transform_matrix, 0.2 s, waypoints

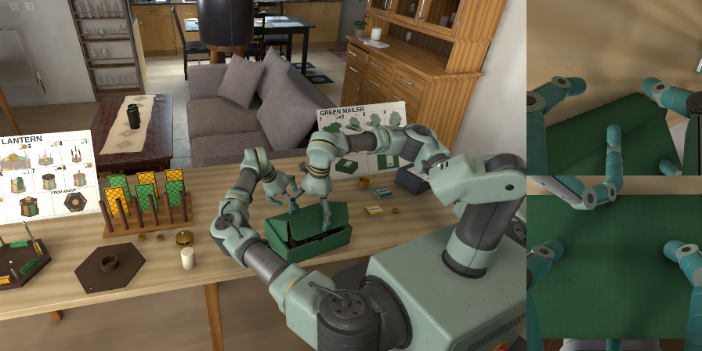R 481 -8 927, 4 0 -100, -49 -87 -2, 120, tips 0 -67 148, 57 33 149, -61 35 148. L 621 -5 876, 0 -56 -83, 50 -72 48, 68, tips 0 42 147, 36 -21 147, -36 -21 147. Base. Camera -181 480 1605, 75 -35 -56, -42 -91 1
right matrix: 0.869 -0.494 0.037 0.481 -0.494 -0.869 0.001 -0.008 0.031 -0.019 -0.999 0.927; gripper: 0.120; thumb: 0.000 -0.067 0.148; index: 0.057 0.033 0.149; middle: -0.061 0.035 0.148
left matrix: 0.863 0.504 0.000 0.621 0.418 -0.716 -0.560 -0.005 -0.283 0.483 -0.829 0.876; gripper: 0.068; thumb: 0.000 0.042 0.147; index: 0.036 -0.021 0.147; middle: -0.036 -0.021 0.147
base: 0.000 0.000 0.000

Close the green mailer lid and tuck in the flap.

right matrix: 0.868 -0.494 0.046 0.482 -0.494 -0.869 -0.002 -0.007 0.041 -0.021 -0.999 0.925; gripper: 0.102; thumb: 0.000 -0.066 0.148; index: 0.054 0.031 0.149; middle: -0.053 0.031 0.149
left matrix: 0.863 0.504 0.000 0.621 0.418 -0.715 -0.560 -0.005 -0.283 0.484 -0.828 0.876
